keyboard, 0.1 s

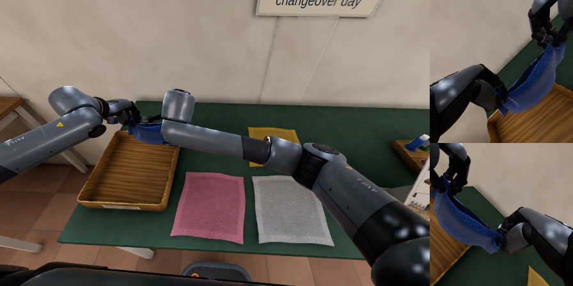R -126 436 462, -2 99 14, -16 -14 98, 5, tips 19 41 121, 25 62 125, 6 62 125, -13 56 121. L -305 441 467, 4 99 13, -25 14 -96, 4, tips 17 -42 121, 25 -62 125, 6 -62 125, -13 -54 121. Base. Head 4 50. Camera 628, 0 77 64, 100 0 0

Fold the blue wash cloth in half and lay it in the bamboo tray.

R> a12 s1 i1 x5 L> a12 s1 x4
